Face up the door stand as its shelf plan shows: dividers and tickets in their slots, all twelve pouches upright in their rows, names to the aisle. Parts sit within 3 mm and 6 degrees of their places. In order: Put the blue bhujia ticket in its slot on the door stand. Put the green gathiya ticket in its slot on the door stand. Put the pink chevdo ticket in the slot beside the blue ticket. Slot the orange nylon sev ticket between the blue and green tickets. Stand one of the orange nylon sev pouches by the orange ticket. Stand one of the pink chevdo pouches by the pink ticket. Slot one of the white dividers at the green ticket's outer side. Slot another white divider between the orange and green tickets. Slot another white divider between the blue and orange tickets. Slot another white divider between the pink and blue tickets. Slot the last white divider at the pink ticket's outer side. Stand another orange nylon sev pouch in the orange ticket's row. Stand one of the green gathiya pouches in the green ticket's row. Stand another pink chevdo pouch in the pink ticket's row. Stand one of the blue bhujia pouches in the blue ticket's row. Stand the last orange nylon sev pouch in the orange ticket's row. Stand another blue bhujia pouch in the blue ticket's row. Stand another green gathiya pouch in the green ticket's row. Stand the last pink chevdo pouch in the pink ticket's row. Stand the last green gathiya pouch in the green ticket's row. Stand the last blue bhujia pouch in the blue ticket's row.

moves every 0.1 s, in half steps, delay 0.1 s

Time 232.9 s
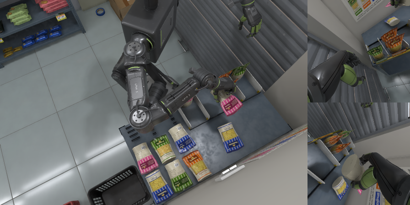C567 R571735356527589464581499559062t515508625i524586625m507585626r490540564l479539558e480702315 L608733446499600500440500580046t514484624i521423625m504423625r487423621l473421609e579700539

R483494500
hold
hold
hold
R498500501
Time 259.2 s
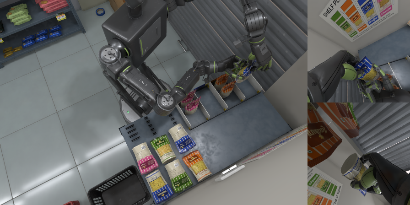C567 R600729383571470436568503574067t515506625i524588626m506589626r490540565l479539559e501723340 L601718381498600506436494576002t518463625i521446625m504446624r487414622l472412609e580674474

Ri500508499
hold
R490500507
R477498519
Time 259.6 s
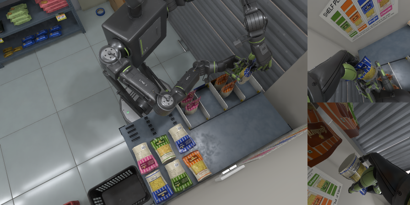C567 R600729383571470436568503573095t515492624i524601626m507602626r490540566l479539560e501723340 L601718381498600506436494576001t518463625i521446625m504447624r487414622l472412609e580674474

R461496532e502502503
R451494539e503502505
R445486536501502502500e501500502
R441474527503502505500e497496495
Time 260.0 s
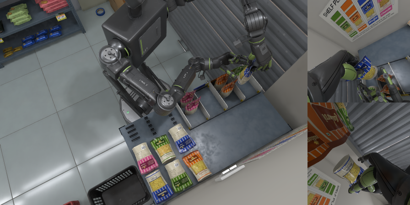C567 R593728389571471436568503574095t515491624i524601626m507602626r490540566l479539560e501724341 L601718381498600506436494576001t518463625i521446625m504447624r487414622l472412609e580674474

R436466499512504511500e485488479
R429466462522508521500e468476454 L497500500
R431472429529510528500e448474436
R436480405535510532500e429470425
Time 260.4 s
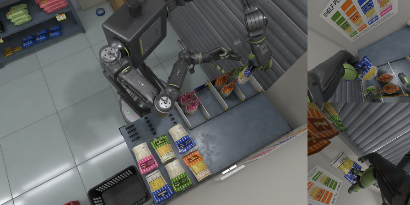C567 R580722388571483432570503572095t515491624i524601626m506603626r490540566l479539560e498721336 L601718382498600505436494576001t518463625i521446625m504447624r487414622l472412609e580674474

R444488392537510533500 L494488499
R453496387537512533500 L494472499
R459502385536512531500 L483456500500504500500
R462506385538510530500e393466448 L466446500500508500500e490474502
